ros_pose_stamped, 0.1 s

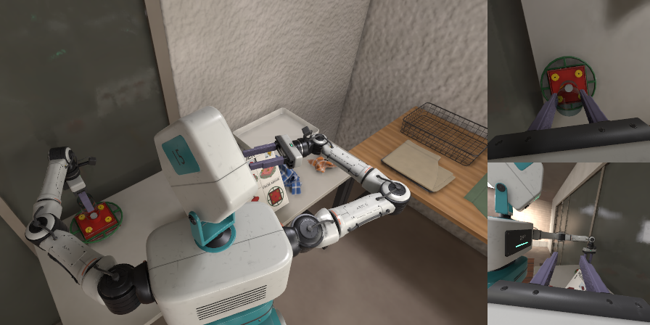R 362 -191 401, 1 100 0, 100 -1 0, 55. L 592 413 138, 0 0 -100, -94 -35 0, 56. Base. Camera -359 70 1120, 69 -23 -69, -32 -95 0
right_pose: {position: {x: 0.3616, y: -0.1914, z: 0.4005}, orientation: {x: -0.501, y: -0.499, z: -0.502, w: 0.499}}
right_gripper: {position: 0.0552}
left_pose: {position: {x: 0.5919, y: 0.4133, z: 0.1383}, orientation: {x: -0.822, y: 0.570, z: 0.000, w: 0.000}}
left_gripper: {position: 0.0560}
base: {forward: 0.0000, left: 0.0000, turn_left: 0.000}

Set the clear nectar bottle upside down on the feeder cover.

right_pose: {position: {x: 0.3614, y: -0.1915, z: 0.4006}, orientation: {x: -0.501, y: -0.499, z: -0.502, w: 0.499}}
left_pose: {position: {x: 0.5919, y: 0.4132, z: 0.1371}, orientation: {x: -0.822, y: 0.570, z: 0.000, w: 0.000}}
left_gripper: {position: 0.0463}
